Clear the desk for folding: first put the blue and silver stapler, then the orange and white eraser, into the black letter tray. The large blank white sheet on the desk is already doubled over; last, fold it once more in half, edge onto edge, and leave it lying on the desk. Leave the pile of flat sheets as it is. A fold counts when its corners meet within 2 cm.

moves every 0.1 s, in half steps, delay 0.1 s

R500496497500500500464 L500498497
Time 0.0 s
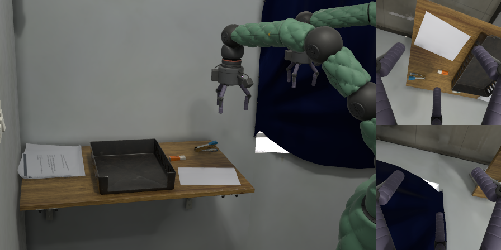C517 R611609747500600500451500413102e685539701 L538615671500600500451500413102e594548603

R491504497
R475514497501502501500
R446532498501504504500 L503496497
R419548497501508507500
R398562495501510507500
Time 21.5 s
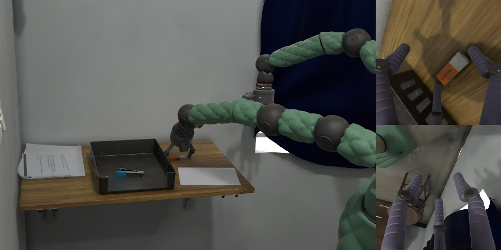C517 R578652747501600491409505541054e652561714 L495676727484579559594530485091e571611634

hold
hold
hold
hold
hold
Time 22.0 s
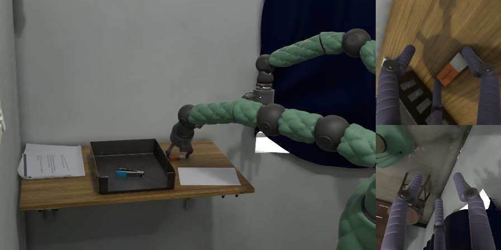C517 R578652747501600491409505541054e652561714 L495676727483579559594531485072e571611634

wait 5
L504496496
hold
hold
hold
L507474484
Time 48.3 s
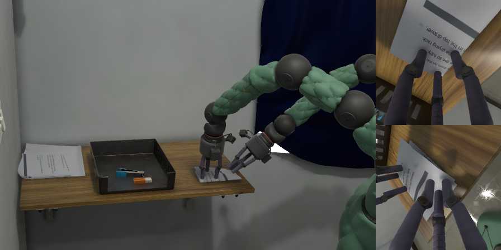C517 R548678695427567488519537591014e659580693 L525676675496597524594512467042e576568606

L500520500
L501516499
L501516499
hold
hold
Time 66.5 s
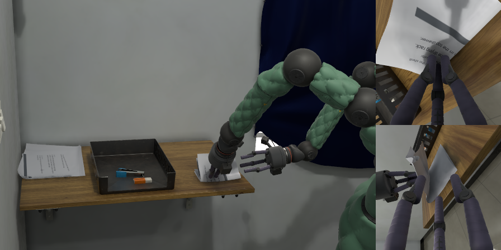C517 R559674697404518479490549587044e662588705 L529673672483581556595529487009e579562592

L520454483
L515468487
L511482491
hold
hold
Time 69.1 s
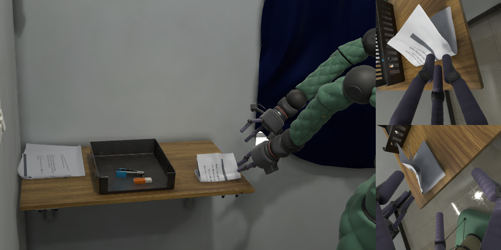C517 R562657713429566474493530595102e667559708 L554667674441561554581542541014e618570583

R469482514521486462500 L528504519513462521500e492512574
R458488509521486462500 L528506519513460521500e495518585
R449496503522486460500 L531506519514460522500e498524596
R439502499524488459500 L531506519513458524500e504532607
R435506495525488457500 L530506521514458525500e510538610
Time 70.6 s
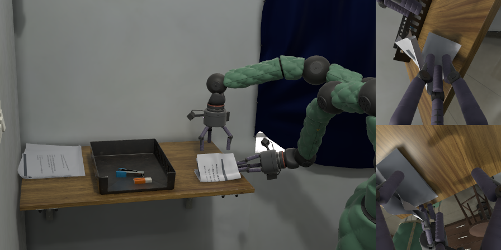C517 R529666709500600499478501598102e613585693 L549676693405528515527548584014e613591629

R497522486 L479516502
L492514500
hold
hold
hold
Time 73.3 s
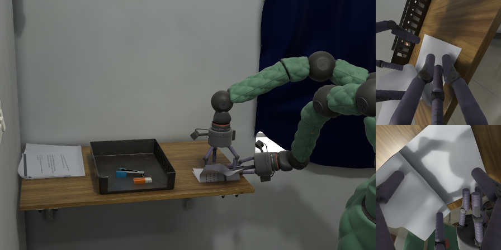C517 R533673680500600500478500598102e614578683 L546678693405527515527548584014e611594629

R499534510
R500522506
hold
R501502501
hold
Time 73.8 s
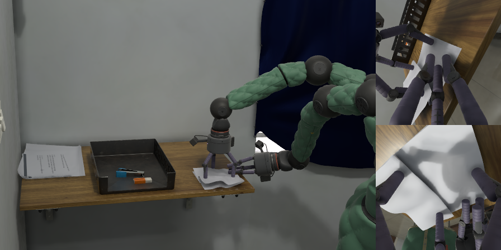C517 R533679682500600500478500598102e613581684 L546678693405527515527548584014e611594629

hold
R503482497
R501466499
R500456506
R496458518
R493470533
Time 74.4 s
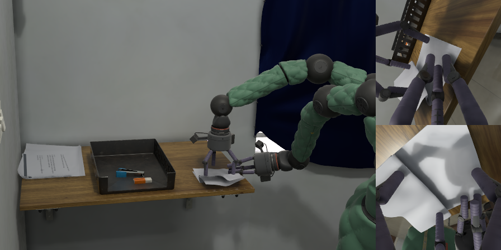C517 R533676682500600500478500598102e614580684 L546678693405527515527548584014e611594629

R492480540
R495490531
R499496518
hold
hold
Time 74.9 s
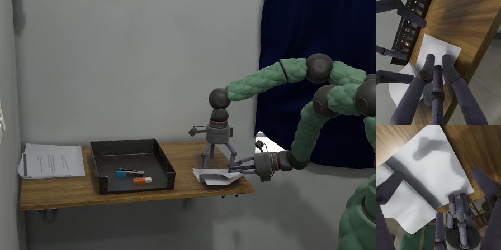C517 R532672688500600499478501598102e614580686 L546678693405527515527548584014e611594629

R500496500
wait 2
R503494491500500500460
R504494484500500500460
R504498482500500500460
R505504483
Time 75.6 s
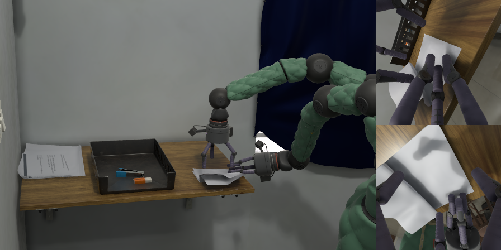C517 R532672687500600500478500598100e614579685 L546678693405527515527548584014e611594629

R504520487500500500460
R504530490500500500469
R506534489
R506530486
R506524489
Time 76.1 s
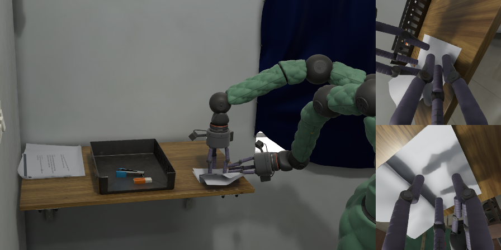C517 R532676685500600500478500598049e613581685 L546678693405527515527548584014e611594629

R503520491
hold
R501506499
hold
hold
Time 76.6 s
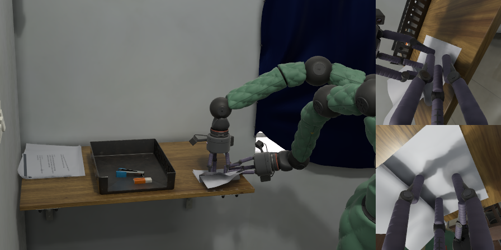C517 R533679684500600500478500598049e613582684 L546678693405527515527548584014e611594629

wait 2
R501506499503500500500 L504494499
R501508499 L510484498
L531478500
L554474499500502500535
L569478495497506503500
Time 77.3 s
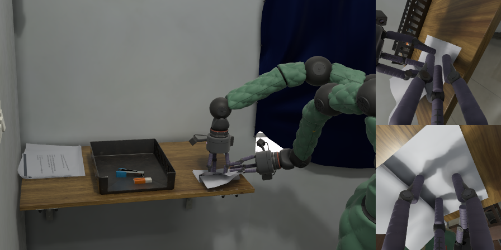C517 R533679684500600501478499598049e613582684 L549676694405528515528548583014e612592629

L575480486493512507500
L570484471487520510500
R504508496 L566488458480528514500
R506508486 L562488448478536517500e504470462
R507508473503498500500 L559488443476538519500e495466462
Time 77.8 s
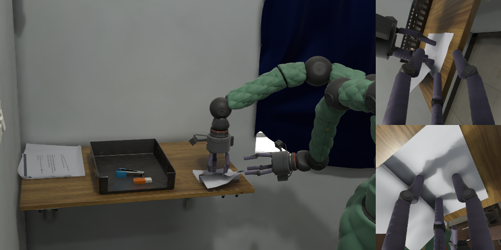C517 R533679684500600501478499598049e613582684 L563673689406524525534556576049e618587626

R509508462 L556490440475540520500e487468462
R512508456500496500500e504512476 L553490440475540520500e478474465
R514508455e511524472 L549496439475540520500e470482462
R515508456e515530470 L542500437475540520500e461488454
R515508456500498500500e517532469 L535504433475540520500
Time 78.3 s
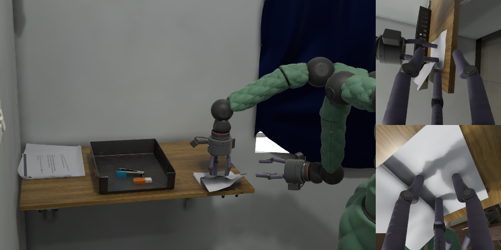C517 R534679677500600501477499597049e614582681 L573672678413518547544573553049e616581618

R514508455e515536467 L525510429476540519500
R512508453500496500500e515534467 L516514426476540519500
R514508455e515538467 L509518425476540519500
R512508456e517536469 L503520425476540519500
R514508460e517534472 L501522425476540519500
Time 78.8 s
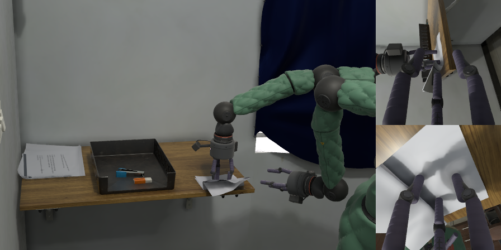C517 R535679669500600501475499597049e617587675 L577675663427518566545585527049e605581603

R511508472e511526480 L498524428476540519500
R510508482 L494524429476542519500
L485526432475542520500
R506508494 L474528435475542520500
L453536440475542520500
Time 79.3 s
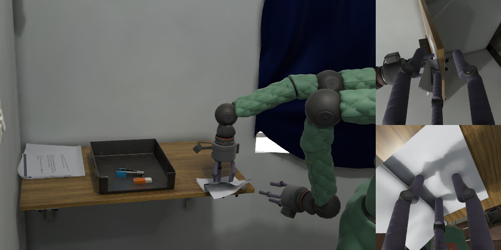C517 R536679665500600501475499597049e619591671 L575680649445522580537593500049e593585577

L430544443475542520500
L408550449473542519500
L393552457472540520500
L391548469473538519500
L395540484475536517500
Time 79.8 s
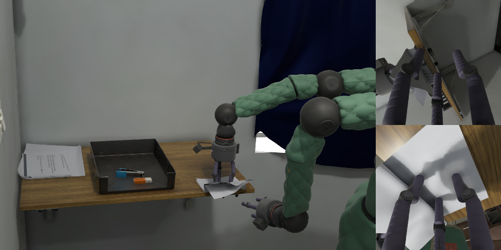C517 R536679665500600501475499597049e619591671 L557691639467532589519595473049e585587561

L412522512482526513500
L431504539489516509500
L452490554
L468484555
L482486541
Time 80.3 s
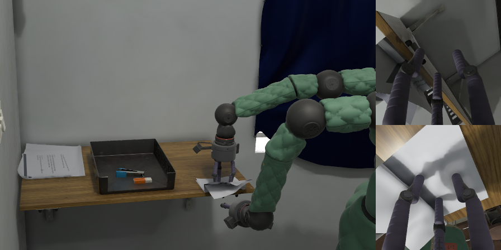C517 R536679665500600501475499597049e620591671 L543693643476537590510593464049e579589565

hold
L499494510
hold
hold
hold
R507508493e503514494 L500494503507500501500
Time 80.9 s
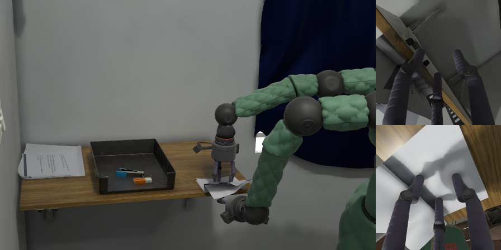C517 R536679665500600501475499597049e620591671 L541692647476537590510593464049e579588568

R510508487e506522489 L499490504514500503500
R510508482e507528484 L499490504518500504500
R511508480e507526484 L499488501518500507500
R510508484e506520489 L500486503513500504500
Re504516493 L501480504509500503500
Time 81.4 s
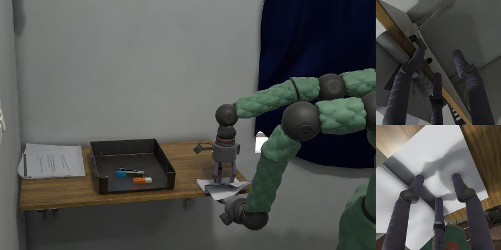C517 R537679663500600501475499597049e621593669 L541691648475528593507596473049e577592568

L501478504
L501476504
L501478504
L500478506
L501482507
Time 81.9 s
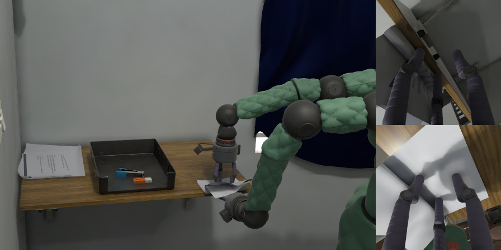C517 R537679662500600501475499597049e621595668 L541687649475526593507597475049e578590568

L499482510
L499486513
L499486513
L497490514
R506508497501498499500 L499492513
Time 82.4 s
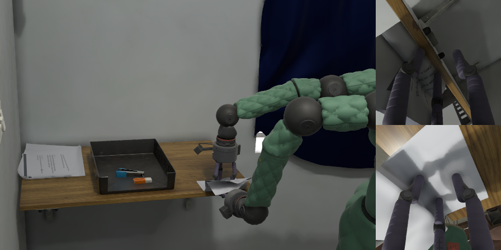C517 R537679662499600501475499597049e622594669 L540685650475526593507597475049e578588568

hold
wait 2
L500496506
R508508497499500499500 L501498504
R506504497490500496500 L503500497
R504502499483500495504 L506504489
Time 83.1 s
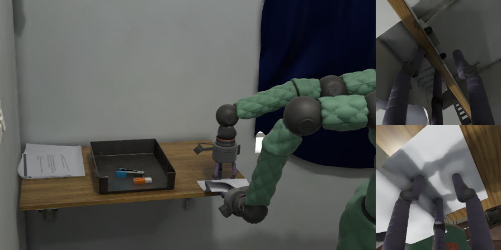C517 R537679662500600501474499597049e621595669 L540685651475526593507597475049e578588569

R503498503476500493500 L507512484496500499500
R503496506473500493509 L508516480491500497504
R501496507473500493500 L507516484489500497500
R502496510477500495505 L504514490487500499509
R503498508482498496500 L504508496490500499500
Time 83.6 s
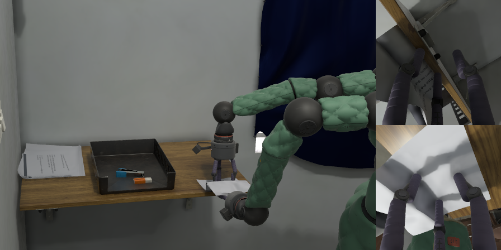C517 R537678663503599488475513596058e620596672 L541687648475529593508596472049e578588568

R503498508487498496506 L503504497490500499507
R503500506491500497500 L503502500493500499500
R501500504494500497506 L503502500493500499506
R503500503496500499500 L503500500494500497500
R503500503497500500506 L503500500493500499506
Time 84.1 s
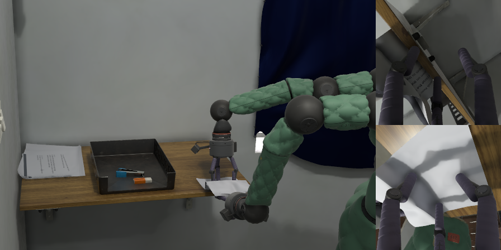C517 R536678664506598480475521594074e618597675 L541689648476535591509594466069e579587568

R503500506501500501500 L501500501493500499500
R503502506504500501505 L501500501493500499507
R503502506506500503500 L501500501
R503504503507500501505 L503502500493500499506
R503504503509500503500 L503502500
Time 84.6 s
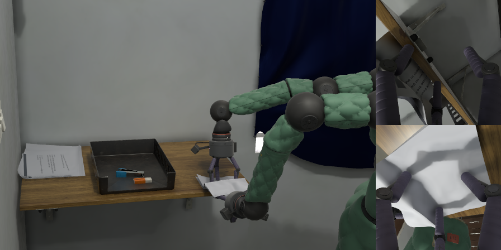C517 R536679665505598481475520595086e618597675 L541690648476539589510592462081e579585568

R500506503511500503505 L503502500493500499505
R501508504516500504500 L503502500
R501510504517500505505 L501502501493500499505
R503512503520500505500
R501512504520500505500 L503502503493500499506
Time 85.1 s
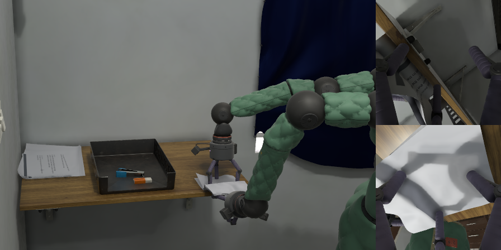C517 R536681665503599489474511596100e619597673 L541691647477543587511590459096e580584569

R503512503518500504500 L503502503493500499500
R503510500516500504500 L503502503
R504508501 L501500501496500499500
hold
hold
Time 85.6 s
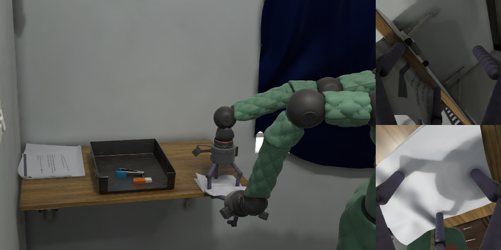C517 R536682666500600500474500597102e620597670 L541692648477546586512589455102e580583570

hold
R504506501
R503506508
R500506514
R500506520
R500506523
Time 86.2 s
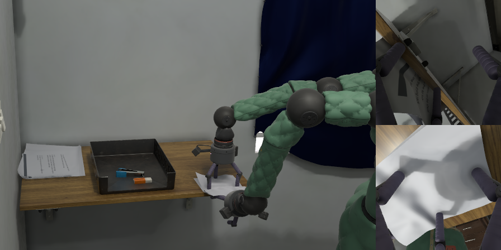C517 R535682667500600501474499597102e620597670 L541692648477547585512588455102e580583570

hold
R503506511
hold
hold
hold
R503500503
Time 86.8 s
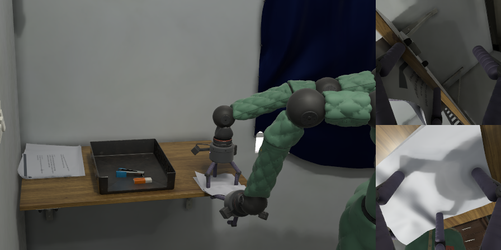C517 R535682669500600501474499597102e619597672 L541692648477547585512588455102e580583570

R503494503
R501484504
R501476504
R503472500
R503472497
R504478493
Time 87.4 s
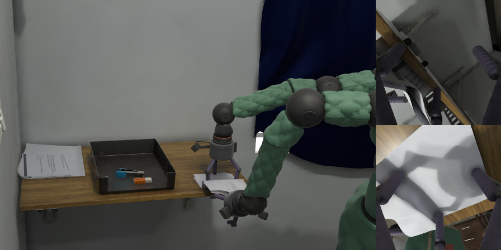C517 R535679670500600501474499597102e620596672 L541692648477547585512588455102e580583570

R506486489
R507496487
R507506487
R506512489
R504514490
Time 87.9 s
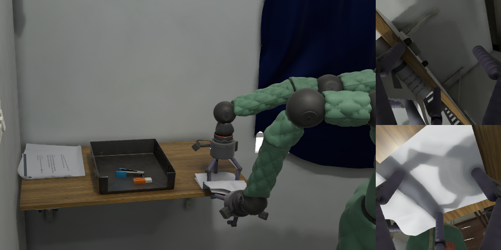C517 R535678667500600501474499597102e620594671 L541692648477547585512588455102e580583570

R506516491
R504516493
R504516496
R504516499
hold
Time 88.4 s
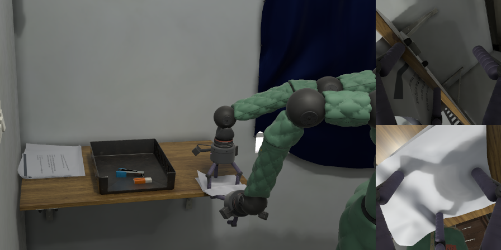C517 R536682666500600501474499597102e620596670 L541692648477547585512588455102e580583570

R504508501
hold
hold
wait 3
R503506506501498501500
R500506511501496501500
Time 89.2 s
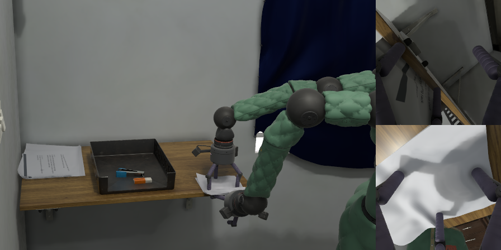C517 R535682666500600501474499597102e620596670 L541692648477547585512588455102e580583570

R500506517
R497506520503496500500
hold
R502506510500498500500
R504500507497498500500
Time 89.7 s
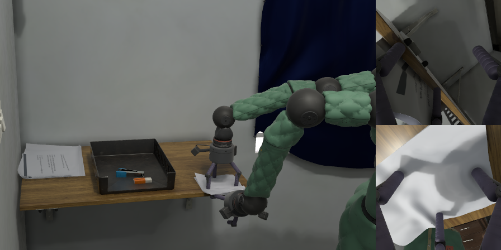C517 R535682668500600501472499596102e619597671 L541692648477547585512588455102e580583570

R504492507496498499500
R503484508490500496500
R502476510483500495500
R499472513477502495500
R499472516477502495490
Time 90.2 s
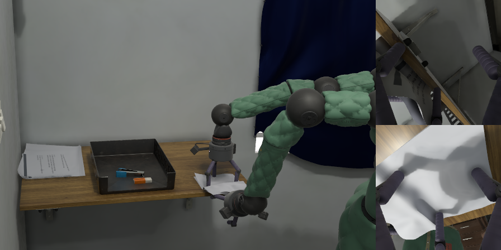C517 R535681669502600496472505596102e618597673 L541692648477547585512588455102e580583570

R502476510482504496490
R504480504487504496474
R504484499493504499500
R506488494
hold
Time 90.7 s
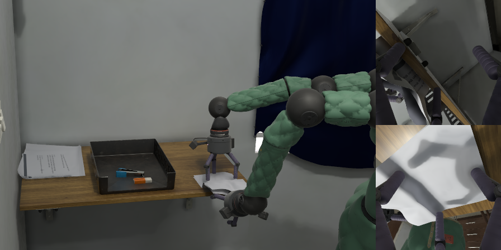C517 R534677671505599484474517595096e617597677 L541692648477547585512588455102e580583570

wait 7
R504496501
hold
hold
hold
R504500499496500499500
R504504499491500497500
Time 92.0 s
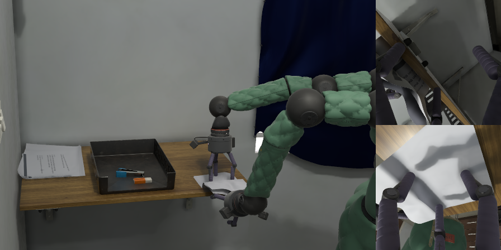C517 R535676670504599484475517595076e618596677 L541692648477547585512588455102e580583570

R504504499489500497500
R503504500486500497505
hold
hold
hold
